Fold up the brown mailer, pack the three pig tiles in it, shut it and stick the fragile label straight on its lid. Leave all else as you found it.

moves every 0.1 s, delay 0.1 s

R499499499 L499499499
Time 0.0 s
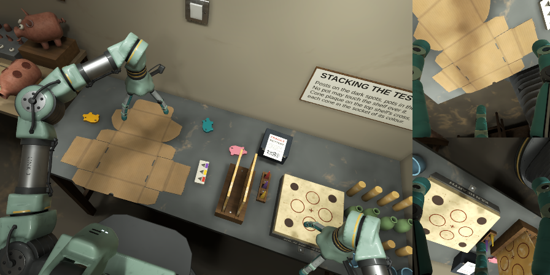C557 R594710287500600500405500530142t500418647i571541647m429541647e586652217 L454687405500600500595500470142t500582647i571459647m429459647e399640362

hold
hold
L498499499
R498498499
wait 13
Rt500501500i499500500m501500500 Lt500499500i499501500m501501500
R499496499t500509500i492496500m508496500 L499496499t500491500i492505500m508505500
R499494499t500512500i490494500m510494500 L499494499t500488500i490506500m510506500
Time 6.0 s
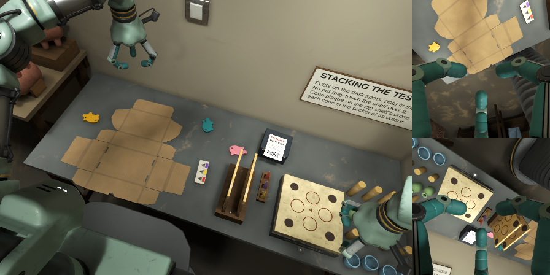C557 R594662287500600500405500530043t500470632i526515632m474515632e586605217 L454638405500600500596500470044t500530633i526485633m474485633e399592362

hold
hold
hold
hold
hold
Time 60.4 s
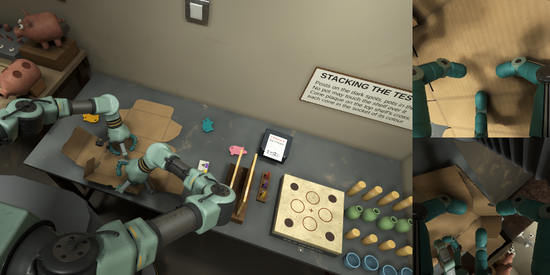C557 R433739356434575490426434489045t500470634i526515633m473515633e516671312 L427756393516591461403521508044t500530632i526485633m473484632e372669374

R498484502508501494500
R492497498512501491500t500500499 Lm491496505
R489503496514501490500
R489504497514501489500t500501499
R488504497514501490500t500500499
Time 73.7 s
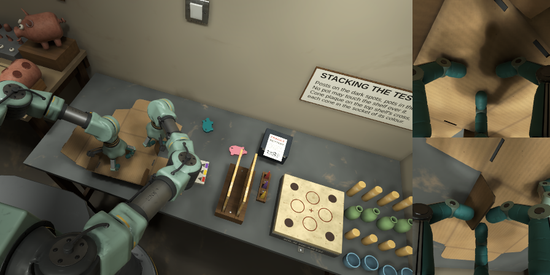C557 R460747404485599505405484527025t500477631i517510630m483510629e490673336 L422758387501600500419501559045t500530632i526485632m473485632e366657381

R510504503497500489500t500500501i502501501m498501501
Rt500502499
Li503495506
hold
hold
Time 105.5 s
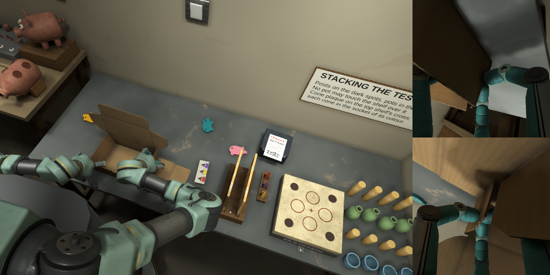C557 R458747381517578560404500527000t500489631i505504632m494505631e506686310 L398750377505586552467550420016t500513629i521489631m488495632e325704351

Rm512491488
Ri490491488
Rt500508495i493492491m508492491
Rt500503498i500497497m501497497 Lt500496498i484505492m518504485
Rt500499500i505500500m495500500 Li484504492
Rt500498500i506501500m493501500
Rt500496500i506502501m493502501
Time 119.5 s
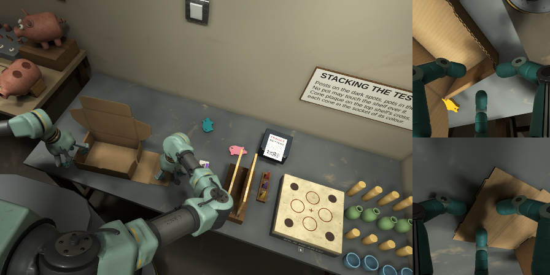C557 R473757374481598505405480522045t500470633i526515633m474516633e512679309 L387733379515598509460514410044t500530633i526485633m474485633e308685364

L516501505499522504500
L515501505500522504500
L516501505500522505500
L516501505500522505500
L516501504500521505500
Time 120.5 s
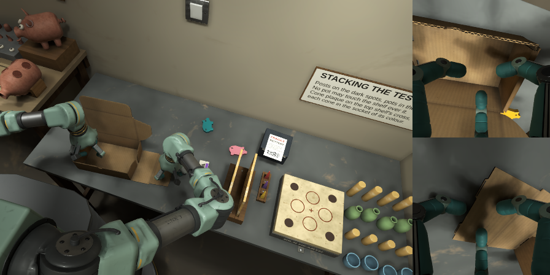C557 R473757374481598505405480522045t500470633i526515633m474516633e512679309 L402736385503600500408502460044t500530633i526485633m474485633e332683371

L509528502500513503500
L506544501
L502548500
L500541500
L499530499501500499500
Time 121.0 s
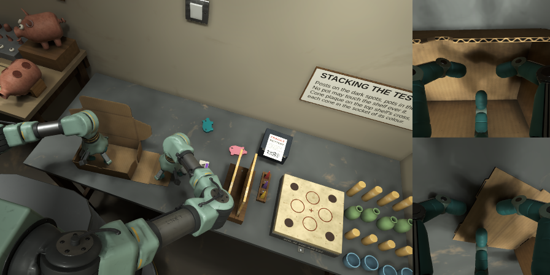C557 R473757374481598505405480523045t500470633i526515633m474516633e512679309 L405752386499600499404499471044t500530633i526485633m474485633e338691367

L499520499
L499510499
hold
Lt500501501m501500501
Lt500498500i495502499m505502499
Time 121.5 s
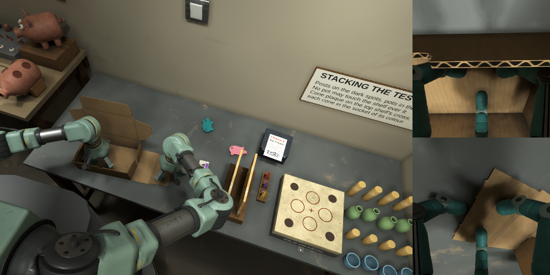C557 R473757373481598505405480522045t500470633i526515633m474516633e512679309 L405758386500600500404500471044t500530632i527485632m474486632e338695363

Lt500495499i491504497m509504497
Lt500493498i490505496m510505496
Lt500495499i495503498m504502498
R499498500 Lt500499501i501500501m499499501
Lt500506504i508495504m491495504
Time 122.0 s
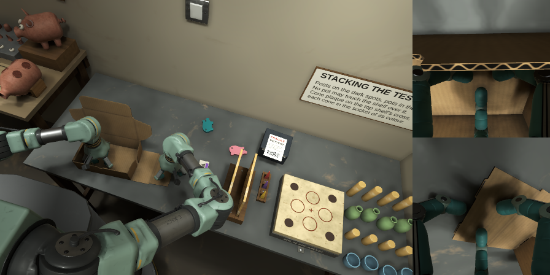C557 R473757374481598505405480522045t500470633i526515633m474516633e512679309 L405759386500600500404500471027t500525629i518490628m483490628e338695363

L500501498t500507505i510494505m491495505
Lt500508505i510494505m490494505
Li509495504m492495504
Lt500507504i508495504m492495504
hold
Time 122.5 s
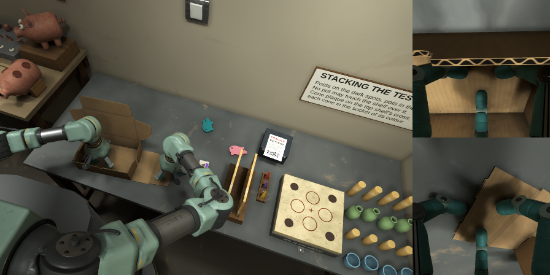C557 R473757374481598505405480523045t500470633i526515633m474516633e512679309 L405758386500600500404500471042t500529632i525485631m475486631e339695363

R496499501 L497507498t500506504
R491500502500499502500 L497511498t500506503i506496503m494496503
R489501502 L497513498t500506504i506496504
R491501502501499502500 L497513498m494496504
R492500502501500502500
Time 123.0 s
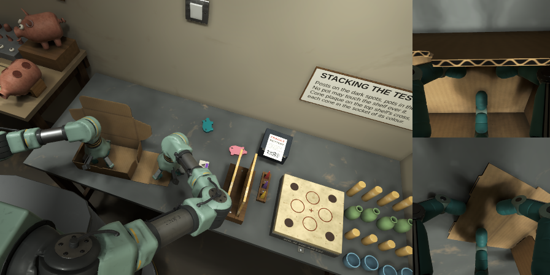C557 R471757374479598505405479522046t500468633i526515633m474516633e511679310 L406758386500600501404501471044t500530631i526485631m474486631e339695363

Rt500502500
R493499502500500503500t500504500 Lm494495505
R493498502500500504500 Lt500505505i505495505
R493495502501500506500t500506499
R493493501502500507500t500507499 Lt500505506i505495506m494494506
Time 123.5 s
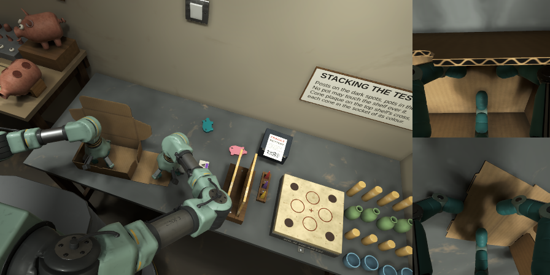C557 R470756374476597506406475522048t500465634i526515633m474516633e511679310 L406758386500600501404500471044t500530631i526486631m474486631e339695363

R493491501502500507500t500509498
R493489502502499508500t500510497
R492488502502499507500t500511496 Li506494506
R491488502502500507500t500512495 Lm493493505
R490488502501500506500t500513495
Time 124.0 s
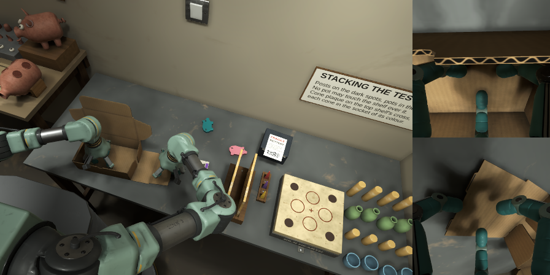C557 R470752374468594508408467521048t500465635i526515633m474516633e513679307 L406758386500600501404500471044t500530632i526486632m474486632e339695363

R488488503501500505500t500513494
R487488503t500513495 Li506493506m493493505
R486489503501500504500t500513495 Lm494493505
R491491502500499502500 Lm494493505
R501494499499499500500t500510498 Lt500505505
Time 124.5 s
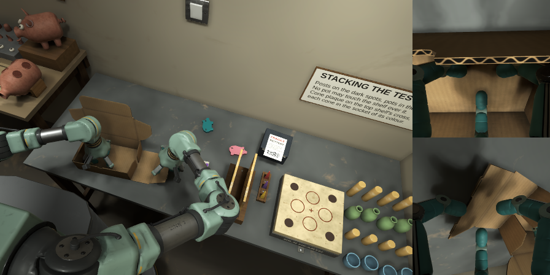C557 R469746375464593509409463521042t500473629i526515633m474516633e515676307 L406758386501600501404501472044t500530633i526486632m473485633e339695363

R509506497499500497500 Li506492506
R513524497498500494500t500503501 Lt500505505
R511532497499500494500t500496503
R506525498t500492504
R501512499t500492503
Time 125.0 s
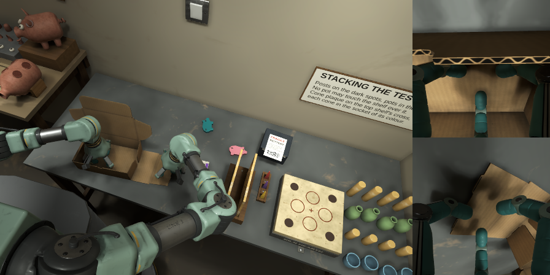C557 R473754374470595507407469521040t500477630i526515633m474516633e514678307 L406758386501600500404501471044t500530633i526485633m473484633e339695363

R498503501t500494501 Li506492505
R495501502 Lm495495505
R493500502499500500500t500497501
R491500502
R489500503
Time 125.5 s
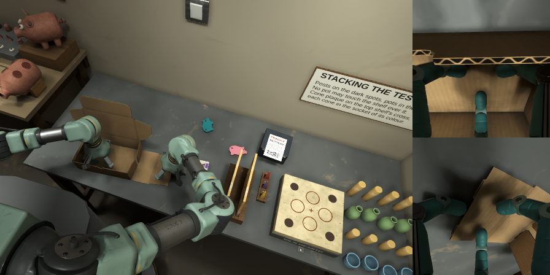C557 R472756374471595507407470521045t500469632i526515633m474516633e513680307 L406758386501600501404501471044t500530633i526485633m473484633e339694363

R488498503500500501500
R488496503501500503500
R487490503501500504500 Lm495496505
R487483503501500505500t500506499 Li506491505
R485475504501500506500t500508498
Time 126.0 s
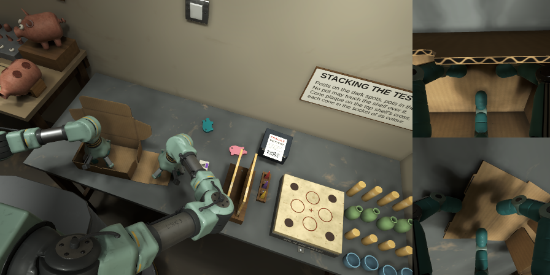C557 R469753374469595508408468521050t500462634i526515633m474516633e513679308 L406758386500600501404501471045t500530633i526485633m473485633e339694363

R482469504502500507500t500511497 Lm496495505
R478464505502499508500t500512497 Lt500505504
R474462506502499509500t500512497 Lm496495504
R470463507501499509500t500510498
R468463508501500508500t500506499
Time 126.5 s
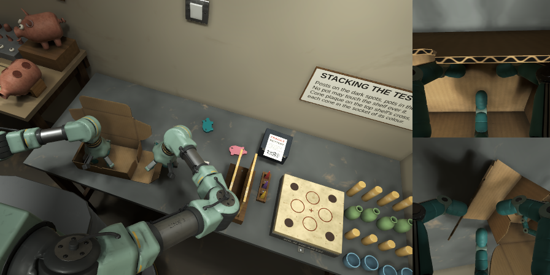C557 R462739376460591510411459520043t500472631i526515633m474516633e515675308 L406758386501600501404501471045t500531633i527484633m473485633e339694363

R465465509502500507500t500502500
R463469510502500507500t500500501 Li505494505
R461475510502500506500t500499501
R461481510501500506500t500498501 Li504495505
R462487510501500506500t500497501 Lt500504504i504496505
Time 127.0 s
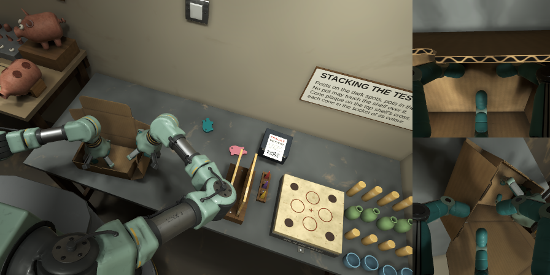C557 R445725380451586512416449519041t500474632i526515633m474516633e513672314 L406758386501600501404501471046t500531633i527483633m473485633e339694363

R465492509501500506500t500497501
R468497508501500505500t500497501
R473500507501500504500 Li504497505
R480501506t500498500e488510506
Li503498504
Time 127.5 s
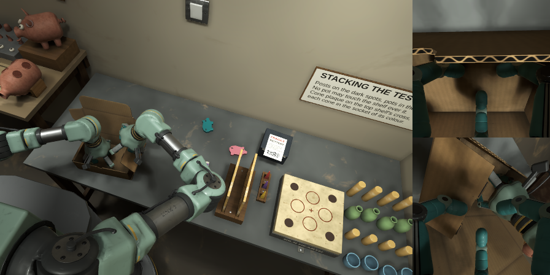C557 R430723383444582513420443518044t500471632i526515633m474516633e506675321 L406758386501600500404501471046t500531633i527483633m473485633e339694363

Lm497495503
Rt500499501 Li503499504
Lt500503503
hold
Rt500499501 Li503500504
hold
R499501501 Li502500504
hold
Lt500502503i502501504
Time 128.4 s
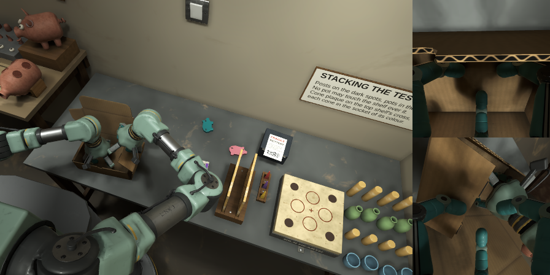C557 R429723383444582513420442518045t500470633i526515633m474516633e505676321 L406758386501600500404501471046t500531633i527483633m473485633e339694363

Lm497494503
Rt500499501
hold
R501498500 Lt500501504i501502504
R511488497
R520475495
R516461496 Lm498495503
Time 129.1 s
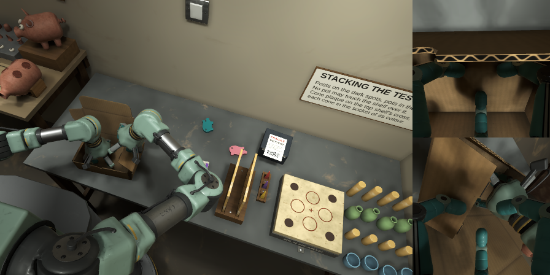C557 R432721383444582513420443518045t500469633i526515633m474516633e508674319 L406758386501600500404501471046t500531633i527483633m473484633e339694363

R503455499t500497503i504503504m495502504 Lt500500503i501503503m498496503
R488468502498504501500t500492511i512507514m488506514
R481486502496508500500t500480513i515509512m485508512
R488501497494514500500i514508508m486508509 Li500504503m498497503
R502504493493518500500
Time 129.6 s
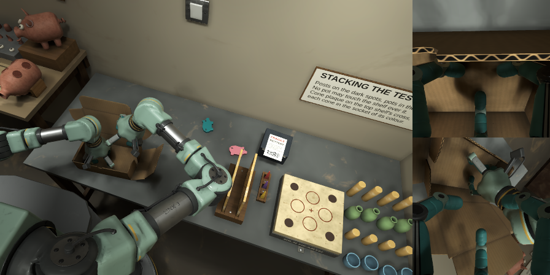C557 R431708382444582514421443523067t500460643i537521644m463521644e510667322 L406758386501600500404501471047t500531633i527483633m473483633e339694363

R514506489492520500500i504502501 Lt500499503m498498503
R518506487492520500500t500499499
R519506487491520500500 Lm499499503
R518506488491520500500
R518506488491521500500 Li502501503m499500503
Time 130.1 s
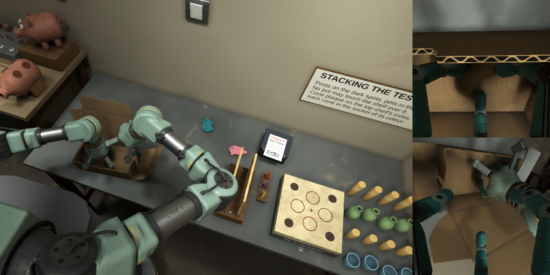C557 R436710378450584520433447552087t500449647i545526647m456525647e515666317 L406758386501600501404501471045t500531633i526486633m473483633e339694363

R518506488492521500500 Li502500503
R518506487492520500500
R518506487491520500500 Lm499501503
R518506488491520500500 Li502499503
R517506488491520500500 Lt500498502m499502503
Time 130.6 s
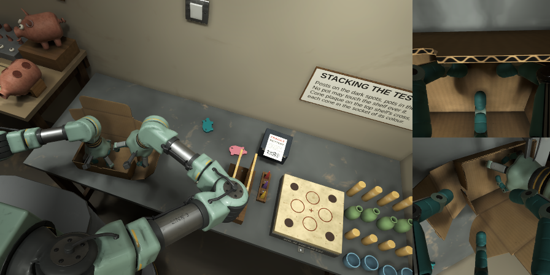C557 R445713372457587524454456577087t500448647i545526647m456526647e520664310 L406758386501600501404501471045t500531633i526486633m473483633e339694363

R518505488492520499500
R517505488491520500500
R518506488491521500500 Li502498503m499502503
R518506488491521500500
R518506488492520499500 Lm499503502
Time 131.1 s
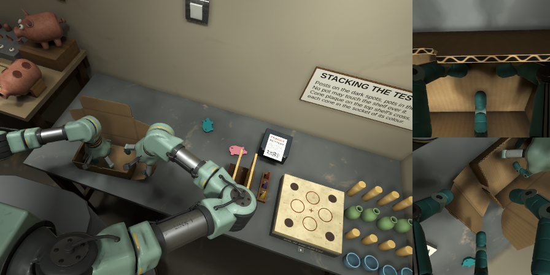C557 R455717366466591524485470594087t500448647i545526647m456526647e525661303 L406758386501600501404501472044t500530633i526486633m473483633e339694363

R518505488492520499500 Li503497502
R517505488491520500500
R519505488492519500500 Li503496502m499504502
R526506485494515500500 Li503496503m499503503
R530507483496509500500
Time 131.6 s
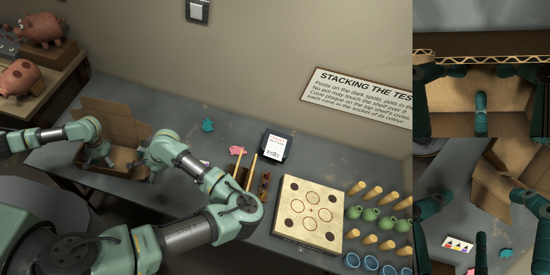C557 R465719361474594522516482597087t500448647i545526647m456526647e528658296 L406758386500600501404501472043t500529632i526486632m474485632e339695363

R523505487 L496514497
R511502494 Lt500500503i503496504
hold
R499499501 Lt500501503m498500503
Li503496504m498499503
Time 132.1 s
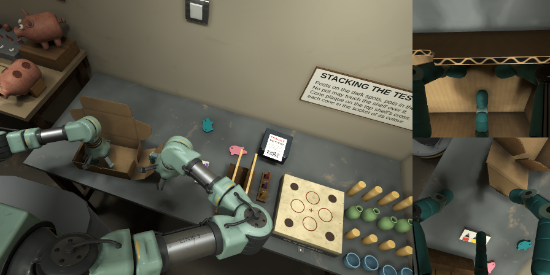C557 R472721357475595520521485597087t500448647i545526647m456526647e530657291 L406758386500600501404501472042t500529632i526485632m475487632e339694363

hold
Lm497498504
R506503498 Lt500502504m497497504
R519511495 Li503495505
R526524492 Lm496496504
R524539493 Lt500503504
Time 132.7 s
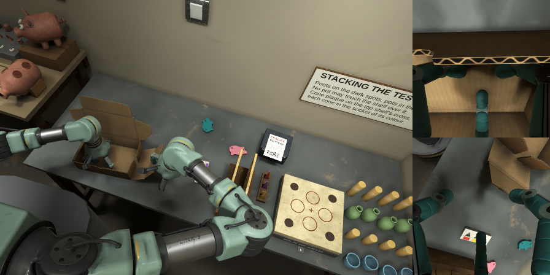C557 R476724356475595520521485597087t500448647i545526647m456526647e532657287 L406758386501600501404501471042t500529632i526485632m475487632e339694363

R515546495 Lm496495504
R508545498 Li504495505
R497532501501501499500 Lt500504504
R482515504503502499500 Lm495494504
R469498507505502500500
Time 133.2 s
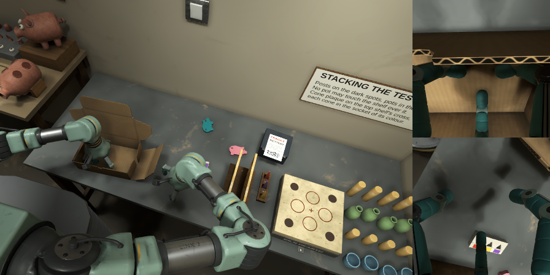C557 R481742354475595521521484596087t500448647i545526647m456526647e529665285 L406758386501600500404501472042t500529632i526485632m475487632e339694363

R461485509507503501500 Lt500505504m495493504
R458480510507503503500
R458481510507502506500 Lm494492505
R459487511507500509500 Lt500506505i504495506
R460492511507499512500 Lm494491505
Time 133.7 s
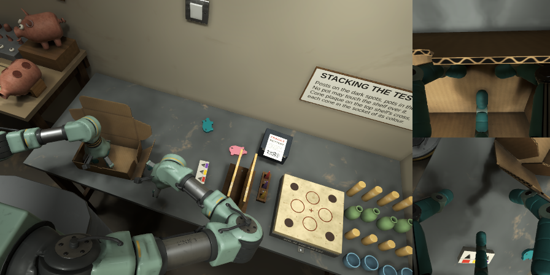C557 R465736358473591531525476594087t500448647i544526647m456526647e527669289 L406758386501600500404501472042t500529632i526485632m475487632e339694363

R463497511506498514500
R471501509505497514500 Li504494506
R477504508503496513500 Lm494492505
R480505507503496512500 Li505494506
R481505507502496511500i501500500 Lt500507504
